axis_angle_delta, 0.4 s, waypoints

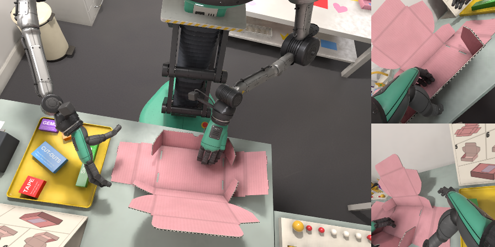R 492 -220 859, -8 86 -51, 97 -4 -23, 96, tips 15 -36 106, 21 130 107, 4 130 108, -13 130 104, -31 125 83. L 416 51 776, 3 1 -100, -97 22 -3, 62, tips 15 -8 124, 21 -85 125, 5 -86 125, -13 -86 122, -28 -88 109. Base. Camera 680 -75 1524, -43 7 -90, -6 99 10

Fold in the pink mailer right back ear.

right position: 1.0 0.9 0.4; rotation: 0.65 0.41 -0.64 13.6; thumb: 0.0 0.0 0.0; middle: 0.0 0.0 0.0; ring: 0.1 0.1 0.0; little: 0.0 0.0 0.0
left position: -0.2 0.0 -0.7; rotation: 0.12 0.99 -0.10 1.4; gripper: 6.3; thumb: 0.0 0.1 0.0; index: 0.0 0.0 0.1; middle: 0.0 -0.2 0.2; ring: 0.0 0.0 0.0; little: 0.0 0.0 -0.1
base: 0.0 0.0 0.0
